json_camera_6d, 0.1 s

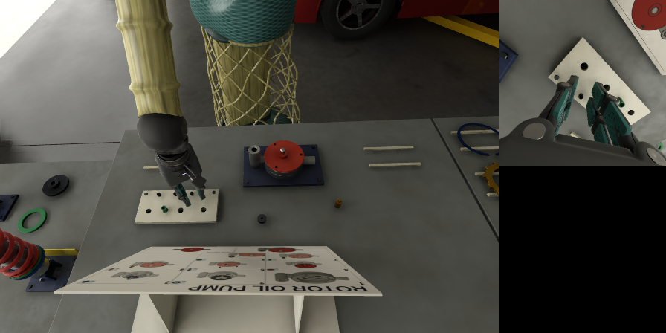R -148 64 681, 5 58 81, -89 40 -23, 27. Base. Camera 632, -6 -59 -81
{"arm": {"position": [-0.148, 0.064, 0.681], "rotation": [0.458, 0.711, -0.534, -0.888, 0.400, -0.228], "gripper": 0.027}, "base": [0.000, 0.000, 0.000]}

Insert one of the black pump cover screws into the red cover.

{"arm": {"position": [-0.147, 0.071, 0.690], "rotation": [0.457, 0.711, -0.535, -0.888, 0.399, -0.229], "gripper": 0.021}, "base": [0.000, 0.000, 0.000]}
